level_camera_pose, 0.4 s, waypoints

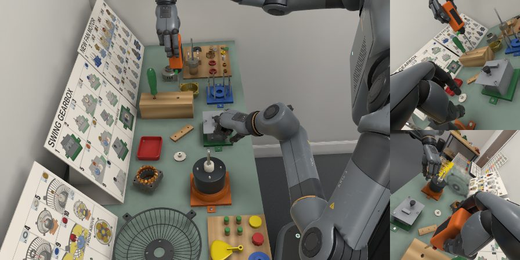R -103 653 1041, 3 100 -3, -7 -3 -100, 36, tips 17 20 123, 26 72 125, 6 72 125, -13 42 57. L 49 787 776, -25 95 18, 77 30 -56, 9, tips 17 -29 124, 25 -64 125, 6 -44 75, -13 -41 67. Base. Camera 933, -4 70 71, 100 6 0
R474663510503600497493497400036t500500500i500500500m500500500r500500500 L512697444475595518577530444009t500500500i500500500m500500500r500500500 B500500500

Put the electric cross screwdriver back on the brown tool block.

R472669512503600498494498400021t503533490i498482495m500484494r500499500 L512697444475595518577531444009m500500499
